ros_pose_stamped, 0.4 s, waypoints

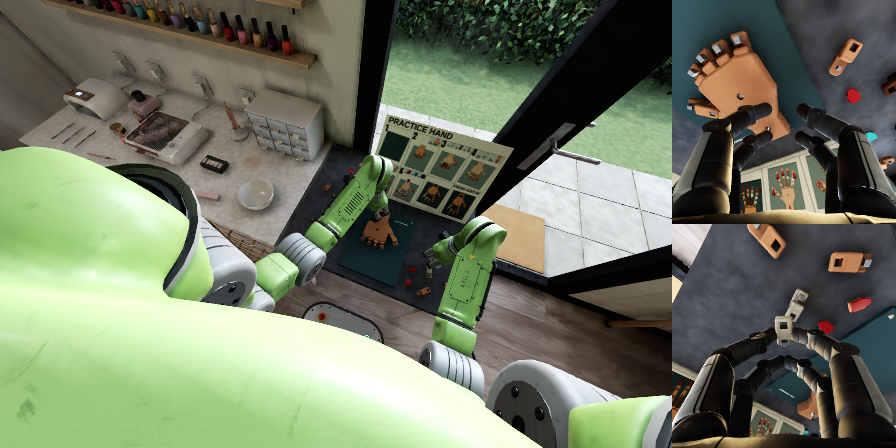R 435 -192 62, 10 9 -99, -73 68 -1, 12, tips 19 -13 146, 18 14 145, -18 5 145, -18 -5 145. L 525 53 66, 11 -9 -99, 54 84 -2, 27, tips 18 21 147, 18 -22 147, -18 -21 147, -18 21 147. Base. Camera 90 23 795, 41 17 -90, 38 -93 0
right_pose: {position: {x: 0.4354, y: -0.1916, z: 0.0620}, orientation: {x: -0.398, y: 0.915, z: 0.024, w: 0.062}}
right_gripper: {position: 0.0116}
right_thumb: {thumb_x: 0.0185, thumb_y: -0.0132, thumb_z: 0.1458}
right_index: {index_x: 0.0184, index_y: 0.0144, index_z: 0.1455}
right_middle: {middle_x: -0.0184, middle_y: 0.0049, middle_z: 0.1453}
right_ring: {ring_x: -0.0184, ring_y: -0.0049, ring_z: 0.1454}
left_pose: {position: {x: 0.5254, y: 0.0525, z: 0.0659}, orientation: {x: 0.279, y: 0.957, z: -0.028, w: 0.066}}
left_gripper: {position: 0.0265}
left_thumb: {thumb_x: 0.0185, thumb_y: 0.0210, thumb_z: 0.1470}
left_index: {index_x: 0.0184, index_y: -0.0215, index_z: 0.1470}
left_middle: {middle_x: -0.0184, middle_y: -0.0212, middle_z: 0.1467}
left_ring: {ring_x: -0.0184, ring_y: 0.0213, ring_z: 0.1466}
base: {forward: 0.0000, left: 0.0000, turn_left: 0.000}

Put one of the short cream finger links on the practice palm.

right_pose: {position: {x: 0.4149, y: -0.0684, z: 0.0642}, orientation: {x: -0.761, y: 0.645, z: 0.049, w: 0.045}}
right_gripper: {position: 0.0000}
right_thumb: {thumb_x: 0.0185, thumb_y: 0.0083, thumb_z: 0.1344}
right_index: {index_x: 0.0184, index_y: -0.0160, index_z: 0.1290}
right_middle: {middle_x: -0.0184, middle_y: -0.0235, middle_z: 0.1276}
right_ring: {ring_x: -0.0184, ring_y: 0.0238, ring_z: 0.1266}
left_pose: {position: {x: 0.5503, y: 0.1219, z: 0.0632}, orientation: {x: -0.155, y: 0.985, z: 0.010, w: 0.071}}
left_gripper: {position: 0.0266}
left_thumb: {thumb_x: 0.0185, thumb_y: 0.0211, thumb_z: 0.1470}
left_index: {index_x: 0.0184, index_y: -0.0216, index_z: 0.1470}
left_middle: {middle_x: -0.0184, middle_y: -0.0210, middle_z: 0.1466}
left_ring: {ring_x: -0.0184, ring_y: 0.0213, ring_z: 0.1465}
base: {forward: 0.0000, left: 0.0001, turn_left: 0.000}
